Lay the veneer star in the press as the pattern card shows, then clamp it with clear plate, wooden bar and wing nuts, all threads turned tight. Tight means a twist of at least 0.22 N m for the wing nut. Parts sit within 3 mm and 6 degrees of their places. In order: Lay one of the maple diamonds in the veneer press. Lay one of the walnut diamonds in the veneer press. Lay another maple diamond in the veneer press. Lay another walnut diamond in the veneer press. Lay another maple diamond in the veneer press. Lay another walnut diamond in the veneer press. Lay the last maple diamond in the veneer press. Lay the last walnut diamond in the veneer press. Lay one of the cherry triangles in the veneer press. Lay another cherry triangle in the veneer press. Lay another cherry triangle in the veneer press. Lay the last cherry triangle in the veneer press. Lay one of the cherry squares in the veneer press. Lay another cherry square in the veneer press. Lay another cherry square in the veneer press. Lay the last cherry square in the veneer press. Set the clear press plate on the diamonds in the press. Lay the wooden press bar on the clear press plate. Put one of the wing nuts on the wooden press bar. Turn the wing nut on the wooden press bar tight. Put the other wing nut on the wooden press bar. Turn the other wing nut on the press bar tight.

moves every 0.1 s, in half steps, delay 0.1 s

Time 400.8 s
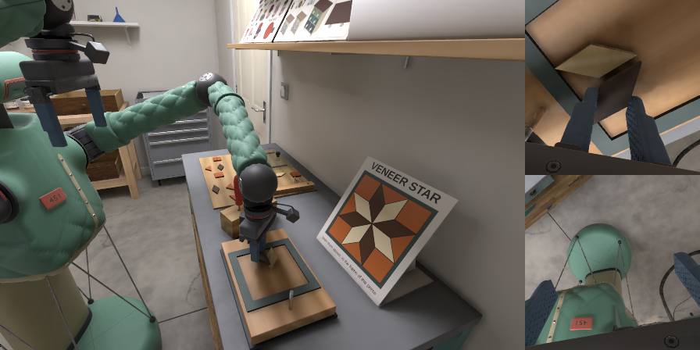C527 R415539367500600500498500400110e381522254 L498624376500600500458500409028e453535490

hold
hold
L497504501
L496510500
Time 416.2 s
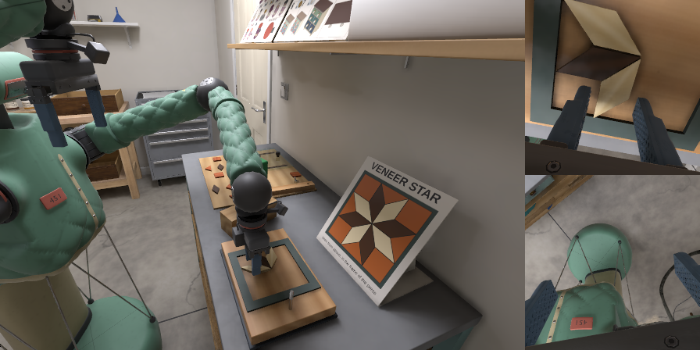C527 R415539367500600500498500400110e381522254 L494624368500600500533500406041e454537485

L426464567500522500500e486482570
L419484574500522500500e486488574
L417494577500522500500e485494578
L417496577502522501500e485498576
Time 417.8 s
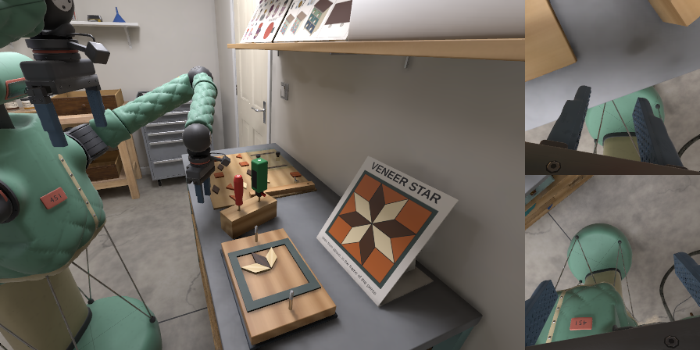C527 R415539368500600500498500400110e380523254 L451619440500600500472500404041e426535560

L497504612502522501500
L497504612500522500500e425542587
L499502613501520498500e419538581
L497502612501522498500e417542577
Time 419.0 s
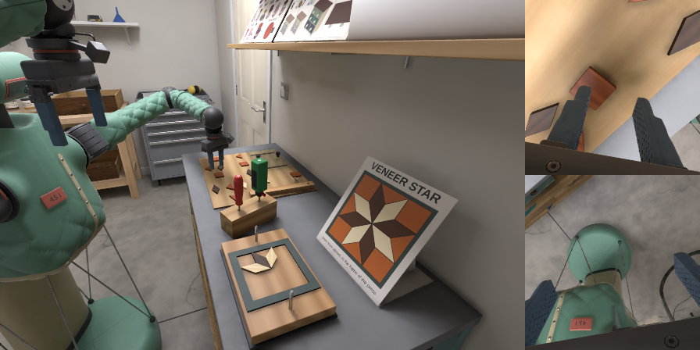C527 R414539368500600500498500400110e380523254 L450622510500600499430499428041e371565609

L500516600502520501500
L499524583502516501500
L499528549501510498500
L499520521
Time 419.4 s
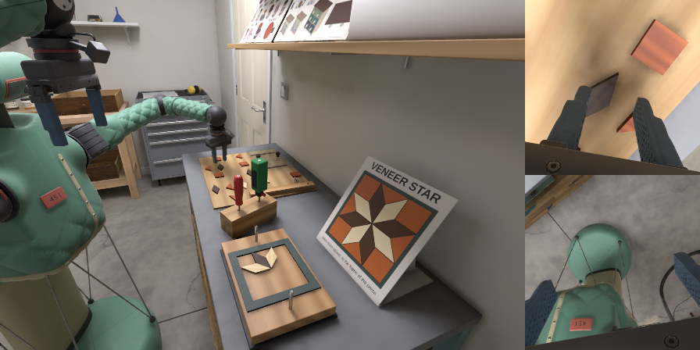C527 R414539368500600500498500400110e380523254 L450626531499600499421499439041e355575614

L498508506
hold
hold
L498496499500502500500
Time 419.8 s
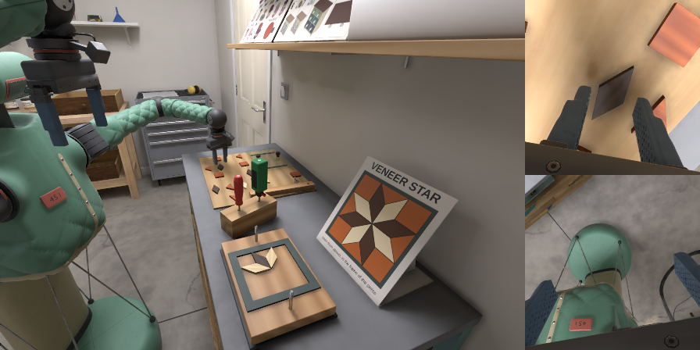C527 R415539368500600500498500400110e381523254 L450629534500600500420500440041e353577615

hold
hold
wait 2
L498496496
hold
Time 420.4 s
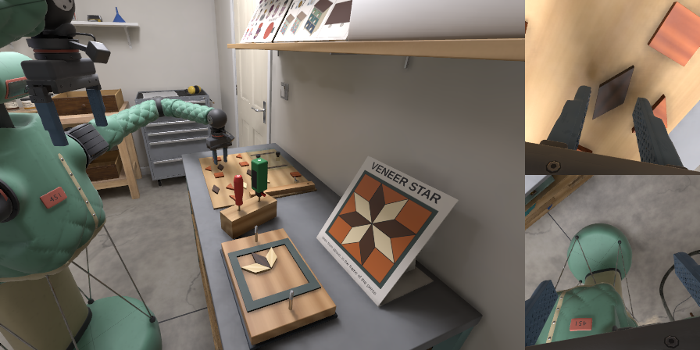C527 R415539368500600500498500400110e381523254 L450629534500600500419500441041e353577615

L498498496
L499498497
hold
hold
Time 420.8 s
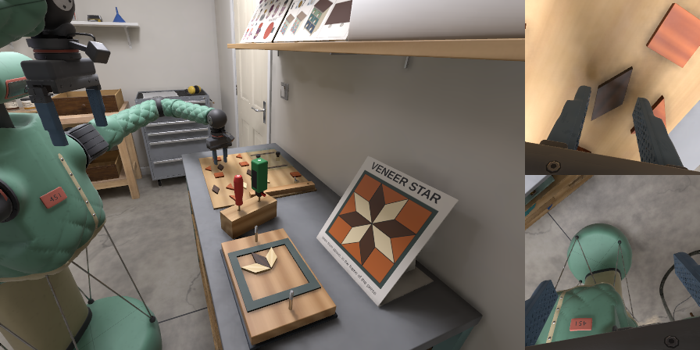C527 R415539368500600500498500400110e381523254 L450629534500600500419500441041e353577615

L498502499
L498510499
L497518498e509494497
L497522498
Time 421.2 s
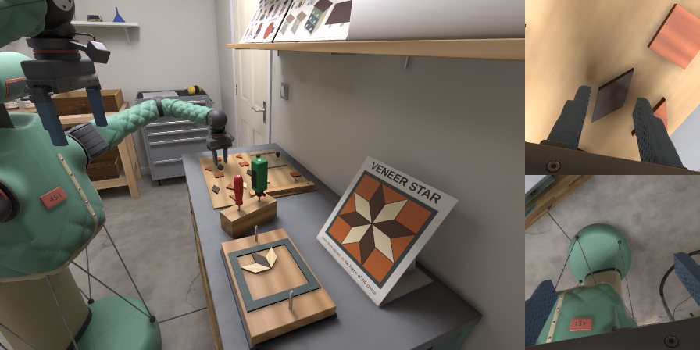C527 R415539368500600500498500400110e381523254 L451630534500600500419500441041e353577614

L499520497
L498516499
L498506499
hold
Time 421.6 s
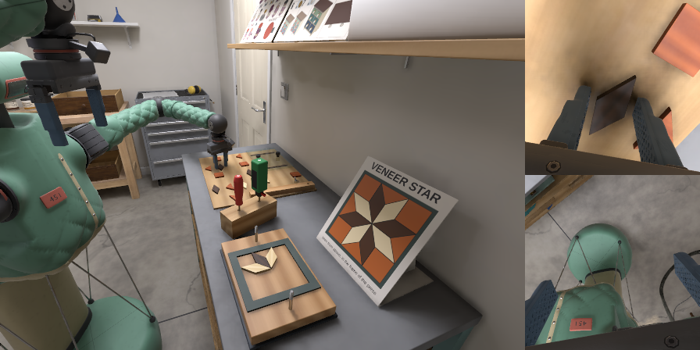C527 R415539368500600500498500400110e381523254 L451635534500600500419500441041e353577614

hold
L497496498500500500460
hold
hold
hold
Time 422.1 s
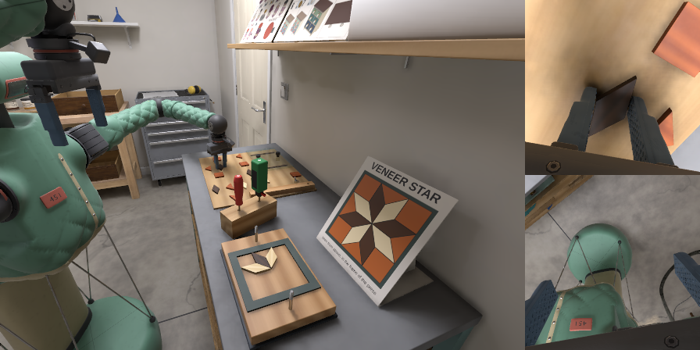C527 R415539368500600500498500400110e380523254 L450635534500600500419500441029e353578615

L499494497
L499480497
L504464493
L521448478500506500500
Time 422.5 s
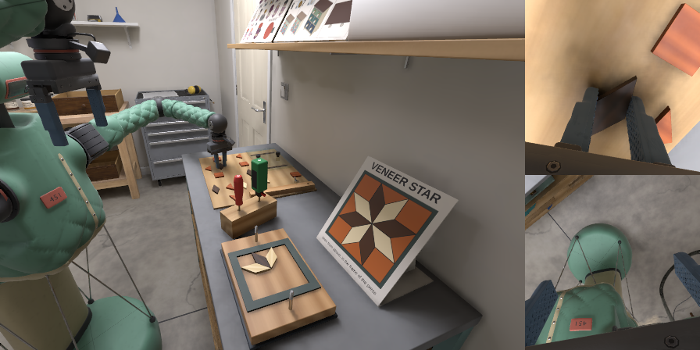C527 R415539368500600500498500400110e381523254 L451633534500600500419500441028e353577614

L544440457500512500500
L563448438503516499500e599438468
L573466430503516499500e607432459
L579478425500516500500
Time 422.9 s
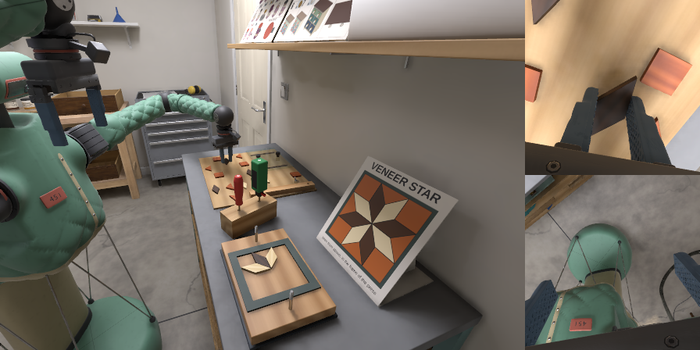C527 R415539368500600500497500400110e380523254 L461623524500600501414500448028e365569611

L578486426498516499500
L578488426498516499500
L578488426499514497500e605462437
L579488425501514498500e604462431
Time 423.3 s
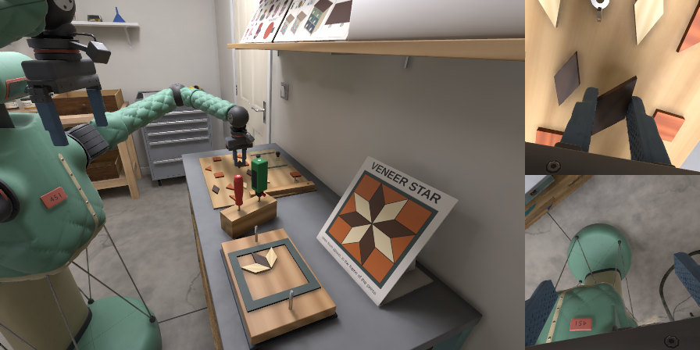C527 R415539368500600500498500400110e381523254 L478621509499600500409499458028e387559601

L579488425501516498500e597466429
L579490425498516499500
L580488423498516499500
L577490424501516498500
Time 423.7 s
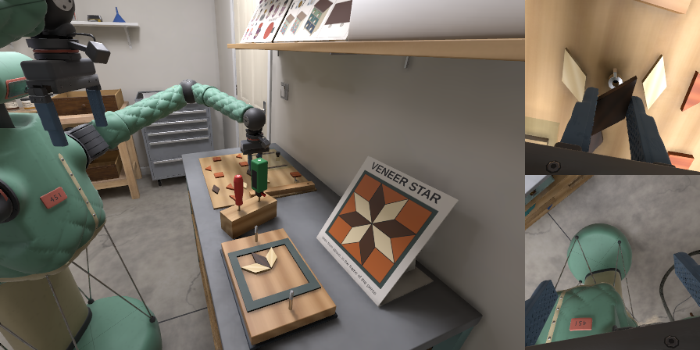C527 R415539368500600500498500400110e380523254 L495619493499600500405499469028e407552587

L576490423501516498500e585484416
L571490422499514497500
L572488418498514499500
L568490416500516500500
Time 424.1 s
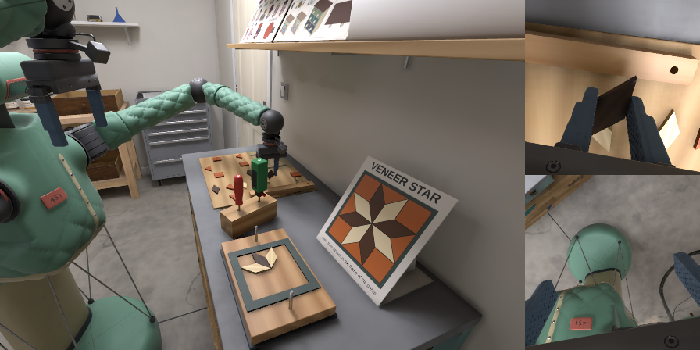C527 R415539368500600500498500400110e380523254 L511618477500600500402500479028e423548571

L568490413501516498500e574500403
L560492410499516497500e567500403
L554490409499516497500e563504402
L546492406498514499500e558508402
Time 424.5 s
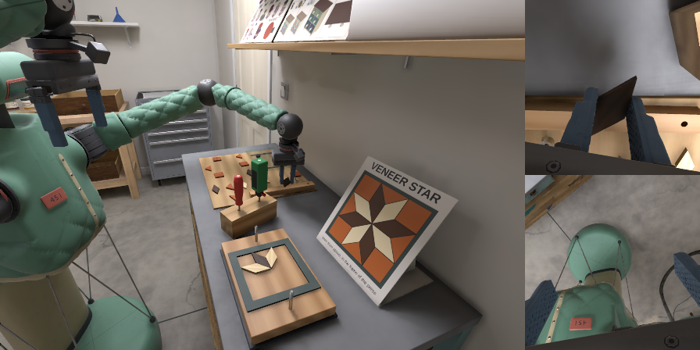C527 R415539368500600500498500400110e380523254 L525616458500600500400500491028e437547552

L539492402500514500500e556510398
L528494397501516498500e550512399
L513496394499516497500e544514405
L493498396498516499500e536512414
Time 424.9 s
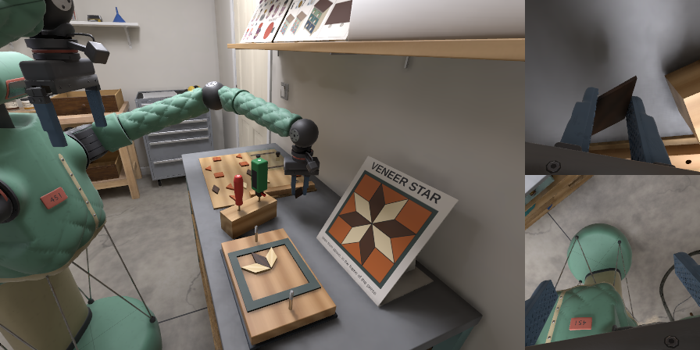C527 R415539367500600500498500400110e380523254 L533615437500600501400500502028e448548533

L479498396498516499500e530508420
L469496397500516500500e526510422
L462498400500514500500e523508424
L458500399500514500500e521508423
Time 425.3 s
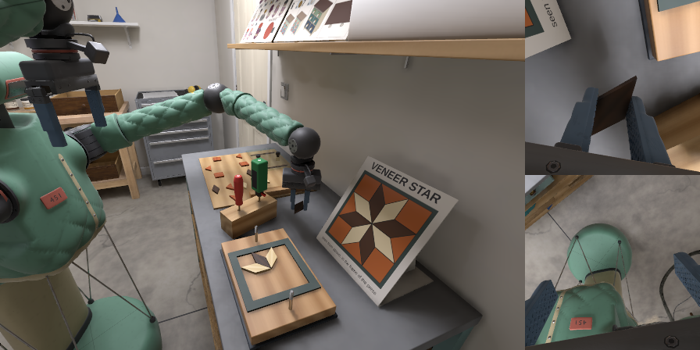C527 R414539367500600500498500400110e380522254 L529616415500600501401500514028e453547517

L455500400498516499500e520508425
L451500402498516499500e518508424
L449500405498516499500e516510427
L448500407500516500500e513514428
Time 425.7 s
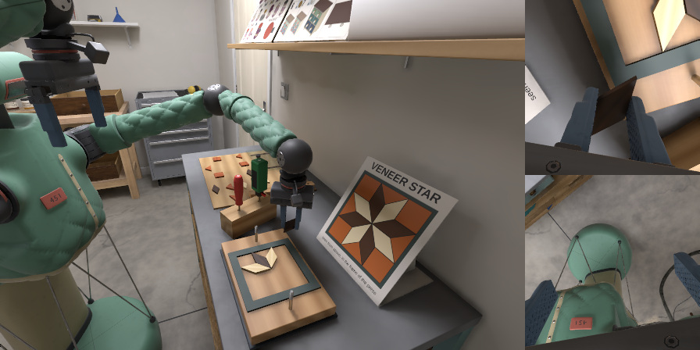C527 R415539367500600500498500400110e380522254 L520616393500600500403500525028e456547504

L444502405500516500500e512512422
L442502408500514500500e508510424
L438502408497514501500e508512424
L441512415497514501500e508516424
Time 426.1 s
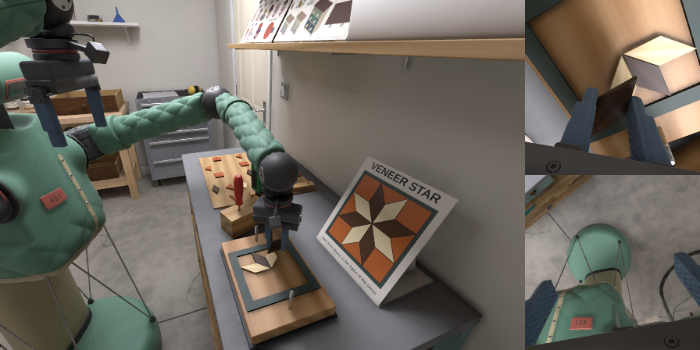C527 R415539367500600500498500400110e380522254 L508617373500600501406500535028e457546490

L448522426500512500500
L463528450500508500500
L478530474
L494518494
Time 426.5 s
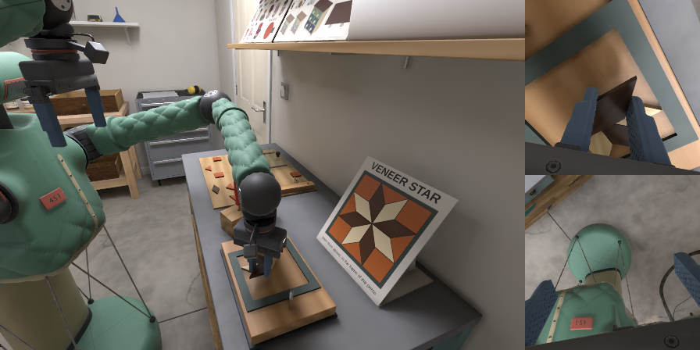C527 R415539367500600500498500400110e381522254 L499624359500600500409500542028e458549478

hold
hold
hold
hold
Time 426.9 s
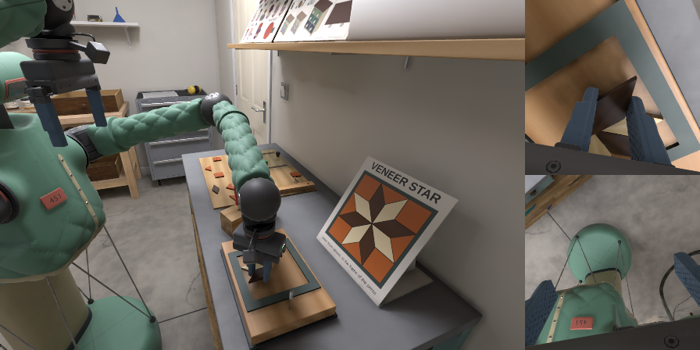C527 R415539368500600500498500400110e381522254 L499625359500600500409500542028e458550478

hold
L498496506
L497496508
hold
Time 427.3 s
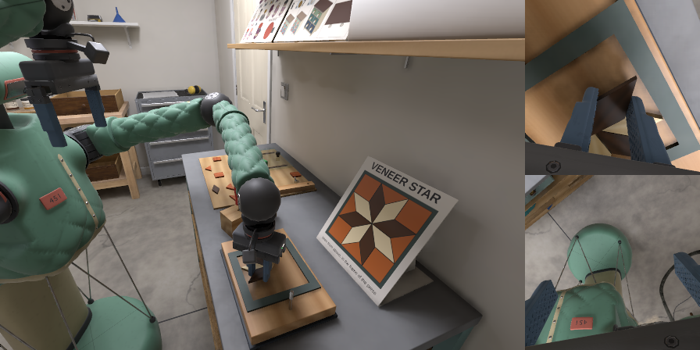C527 R415539367500600500497500400110e381522254 L499624359500600500409500542028e458550478

L498498503
hold
hold
L497502501
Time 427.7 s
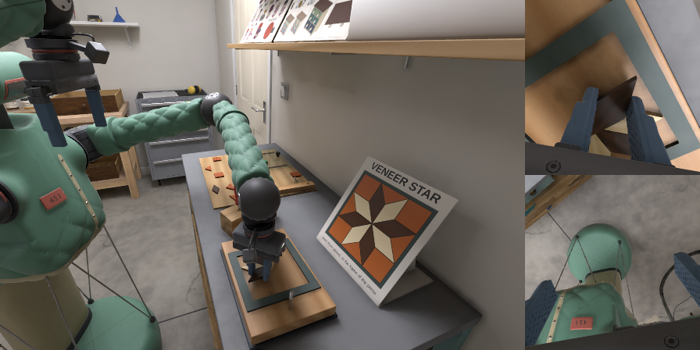C527 R415539367500600500498500400110e381522254 L499625359500600500409500542028e458550478

L496508502
L496510502
L498506503
L498502503
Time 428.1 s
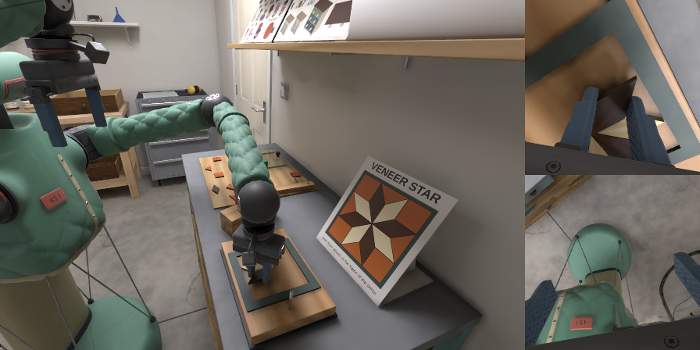C527 R415539367500600500498500400110e381522254 L499627359500600500409500542028e459551478

hold
L497498505
hold
L498502503
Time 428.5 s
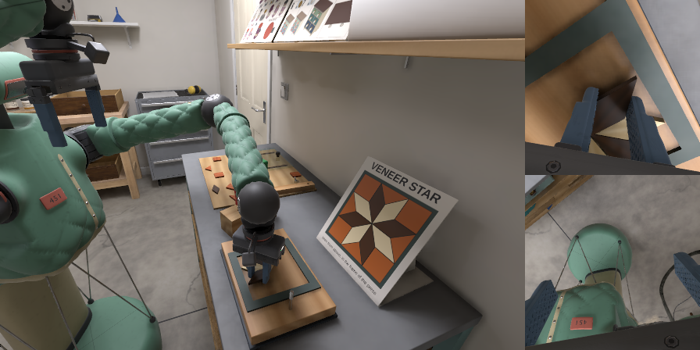C527 R415539367500600500498500400110e381522254 L499627360500600500409500542028e459551479

L499504502
L499504502
L499502502
L496500502
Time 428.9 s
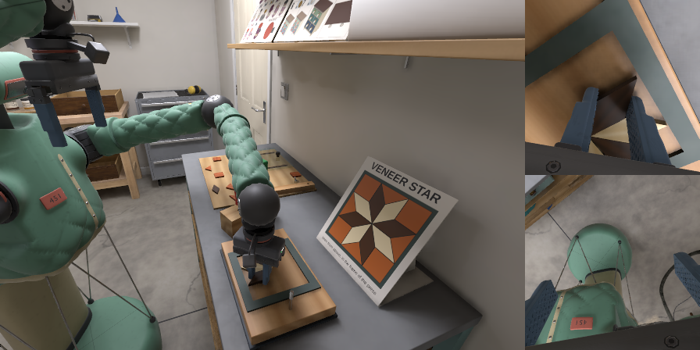C527 R415539367500600500498500400110e381522254 L499629360500600500409500542028e459552479

hold
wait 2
L499496502500500500513
hold
hold
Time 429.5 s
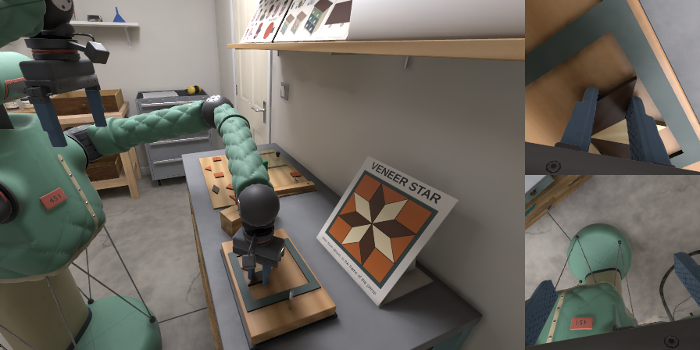C527 R415539367500600500498500400110e381522254 L499629360500600500409500542028e459552479

hold
L496488502e500502488
L496472502e498492489
L484454511500494500500e494480506
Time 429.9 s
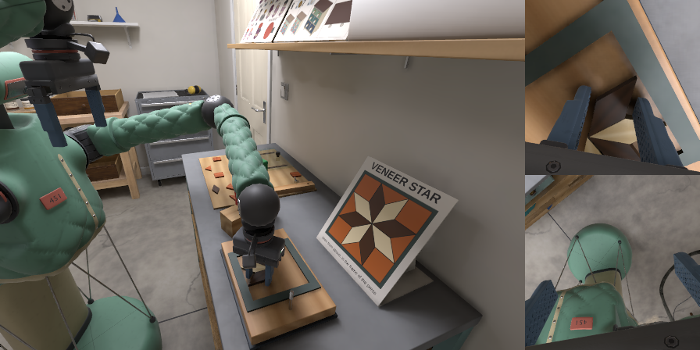C527 R415539367500600500498500400110e381522254 L499628360500600500409500542041e459552479

L462440530500484500500e491468525
L438444548500478500500e489464547
L419462560500476500500e487468561
L410484566500476500500e488476563
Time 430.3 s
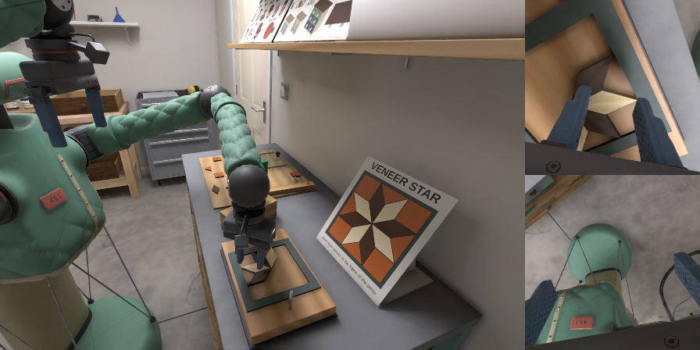C527 R415539367500600500498500400110e381522254 L492618365500600500406500533041e456543486

L409494568500476500500e487480565
L410500570500476500500e486482567
L409500572502476501500e484482566
L412500574501476503500e481484566
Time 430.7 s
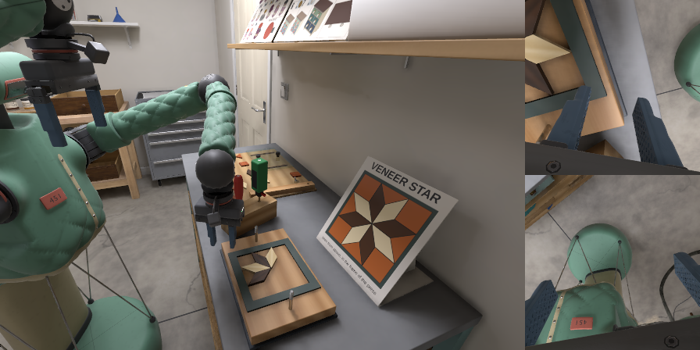C527 R415539368500600500498500400110e381522254 L473616379501600500401501516041e453536501

L414500578501476503500e477486569
L420502584499476502500e475488572
L426502586500476500500
L441504593502476501500
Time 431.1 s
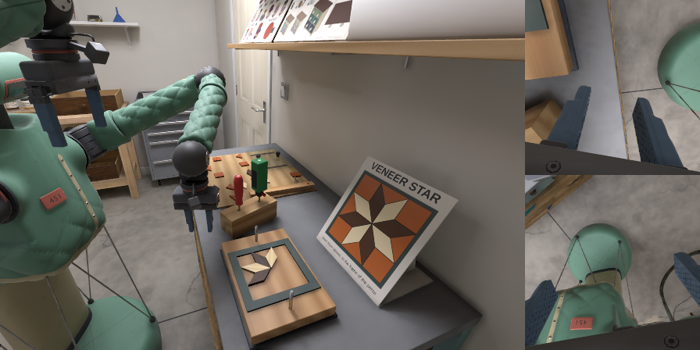C527 R414539368500600500498500400110e381523254 L456617395501600500400501499041e447531517

L457508601501476503500e467506588
L481508607499476502500e460510596
L504508609500476500500e457514596
L524508611502476501500e457524596
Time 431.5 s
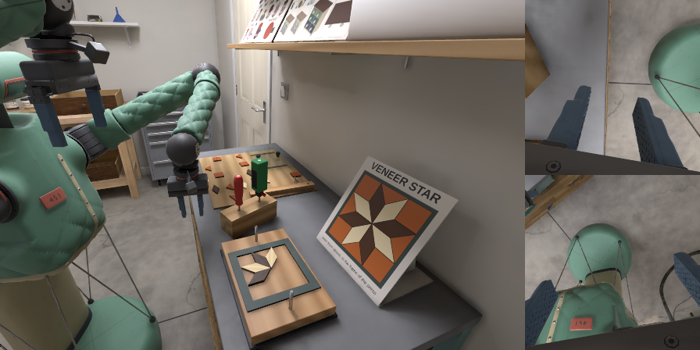C527 R415539368500600500498500400110e381523254 L447619415500600500402500482041e439530536

L535506608502476501500e456528591
L540504604500476500500e455528585
L545502605500476500500e453528581
L546502603500476500500e454528572
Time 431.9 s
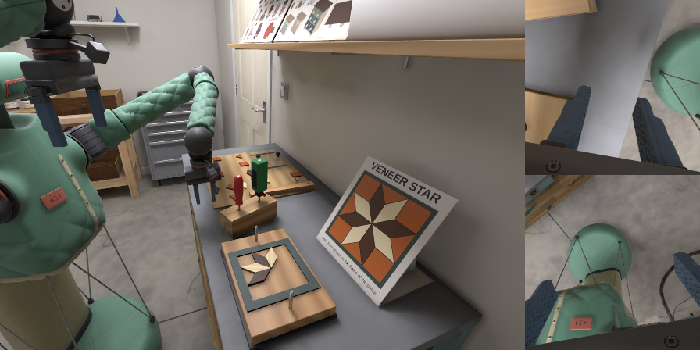C527 R415539368500600500498500400110e380523254 L454620437500600500406500465041e428534557

L546504598502476501500e457526563
L550502601503476499500e458526558
L552502600501476498500e457528556
L552502600501476498500e459530552
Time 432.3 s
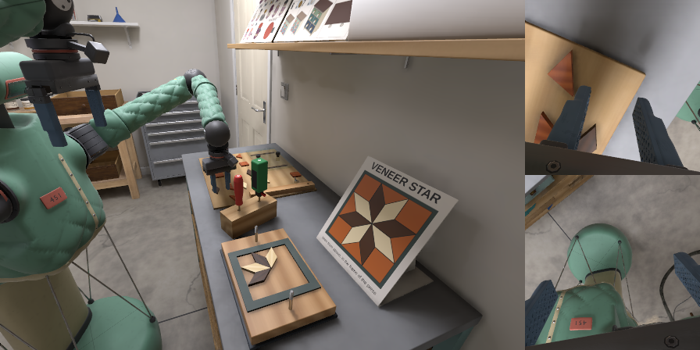C527 R414539368500600500498500400110e380523254 L464621458500600500414500449041e417539572

L552502597500476500500e466528542
L551508595500476500500e469526537
L548516588501478498500e477528528
L538524570501482498500e488528519
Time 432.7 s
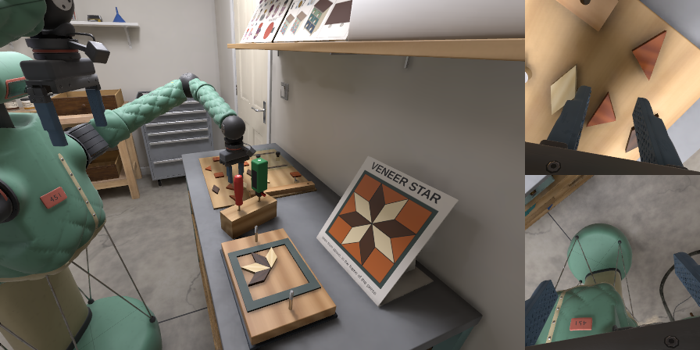C527 R415539368500600500498500400110e380523254 L476623479500600499425499434041e408545583

L526528545501488498500e497518508
L509522520e506510499
L501510506e510508495
hold
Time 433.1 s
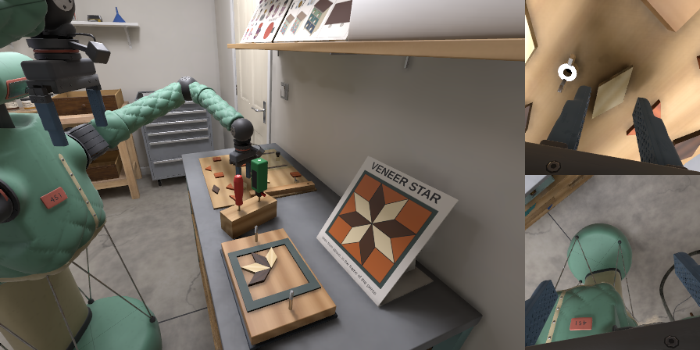C527 R415539368500600500498500400110e380523254 L482629490500600500431500428041e405549587

hold
L498496499500500500500
L498500499
L498506496
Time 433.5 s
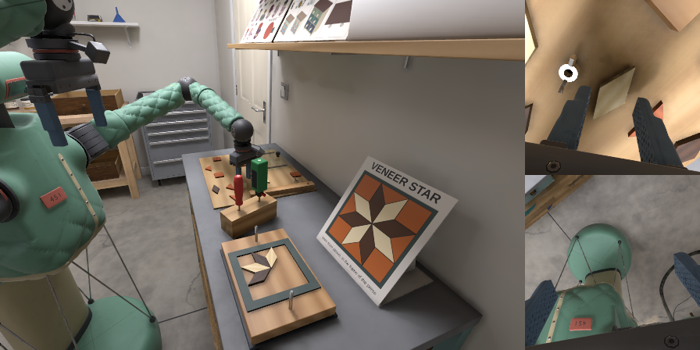C527 R415539368500600500498500400110e380523254 L482629490500600500431500428041e405549587

L498514496
L499520497
L498522499
L498518499
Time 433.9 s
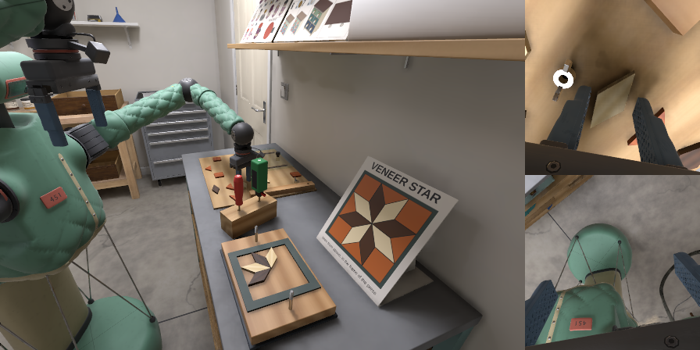C527 R415539368500600500498500400110e380523254 L482633489500600500431500428041e406550587

L497510501
hold
hold
hold
hold
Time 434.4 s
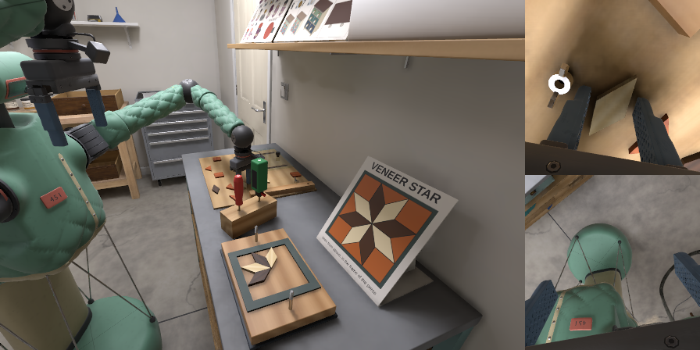C527 R415539368500600500498500400110e380523254 L482635489500600500431500428041e406552587

hold
L498498496
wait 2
L498496499
hold
L498496499500500500460
hold
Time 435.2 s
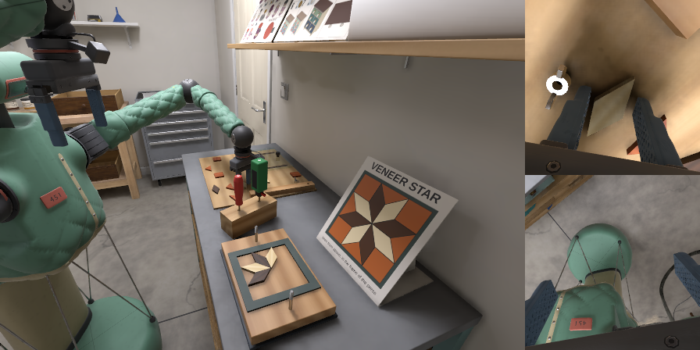C527 R415539368500600500498500400110e380523254 L482635489500600500431500428041e407552587

hold
hold
L497494501
L498480499
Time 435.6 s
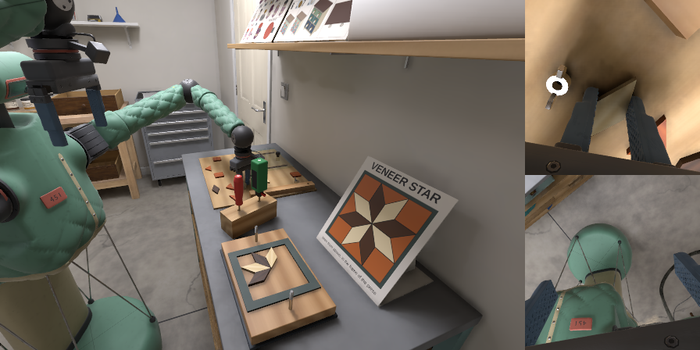C527 R415539368500600500498500400110e380523254 L482635489500600500431500428028e406552587

L502462497e506484490
L520438484500504500500e518472476
L541426469500508500500e536466459
L565438451500512500500e562472437
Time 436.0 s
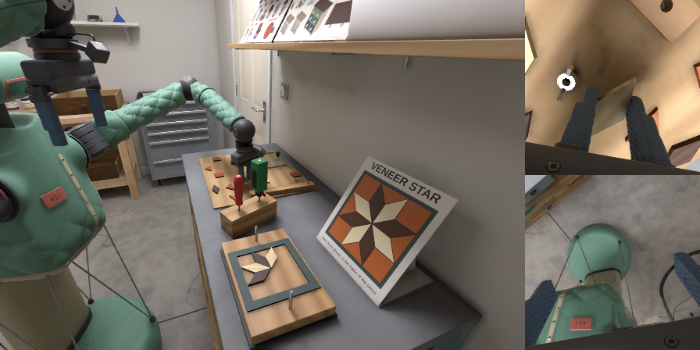C527 R414539368500600500497500400110e380523254 L485626487500600500429500429028e407548585

L581462440502514501500e577480424
L585484434500516500500e582490417
L588488430499516497500e579494413
L586488429499514497500e578500412
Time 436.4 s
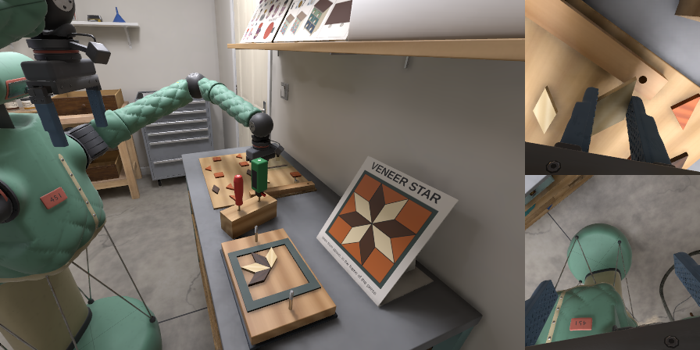C527 R415539368500600500498500400110e380523254 L504619472499600500422499438028e423542567

L582488427499514497500e575504408
L577490424499516497500e573508404
L575492420501516498500e572514399
L572490413501516498500e568514394
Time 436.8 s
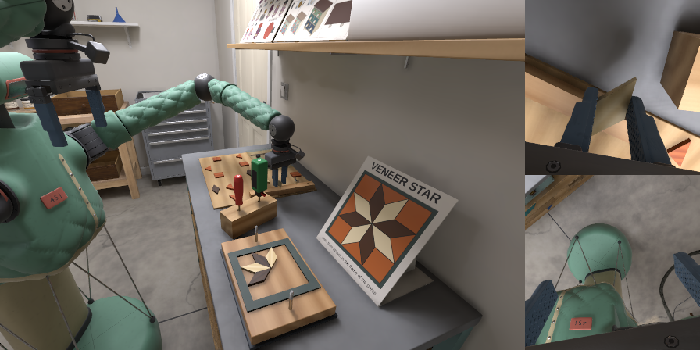C527 R414539368500600500498500400110e380523254 L519618458499600500416500446028e434542554

L564492411499516497500e562516395
L553492406499514497500e555516395
L542494401498514499500e553518391
L525496395498516499500e546520394
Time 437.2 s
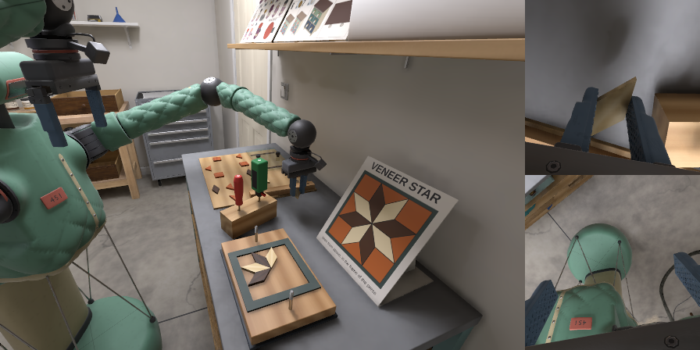C527 R415539367500600500497500400110e380523254 L534616436499600500410500457028e448544528

L511496391499516497500e540518397
L494496391501512498500e531514403
L480494390500508500500e527510406
L471496393e522512414
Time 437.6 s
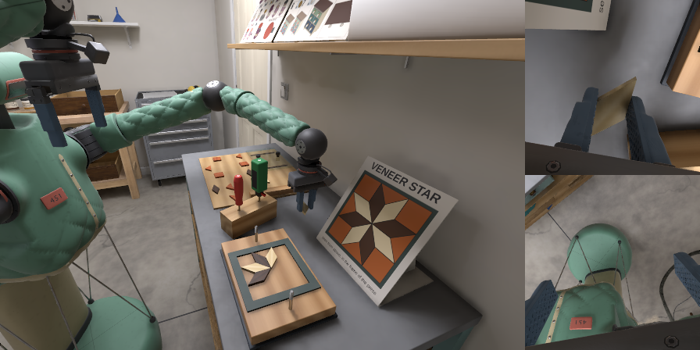C527 R415539367500600500498500400110e380523254 L534616415500600501406500465028e453545514

L464496394e518510416
L459498398e514508419
L454496397e510508421
L449496398e510508418
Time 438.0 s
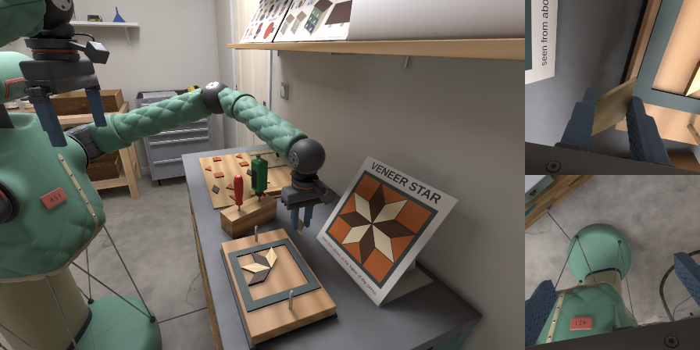C527 R415539367500600500498500400110e380522254 L527616392500600501406500465028e456544498

L447496402e507506419
L446498403e504506419
L443504404e504514419
L445514408e503520421
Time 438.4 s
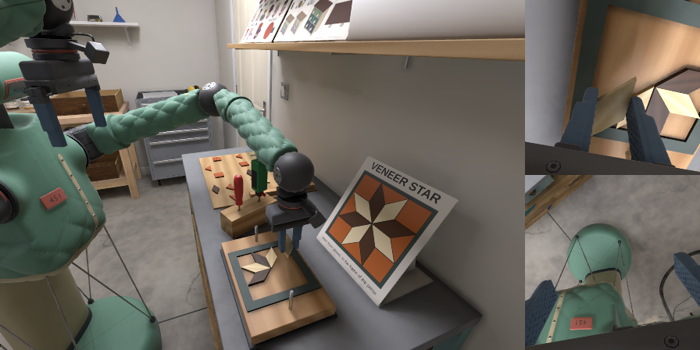C527 R414539367500600500498500400110e381522254 L515617368500600501406500465028e456542480

L449526417e503526428
L465534444e504528446
L482532476
L493520496
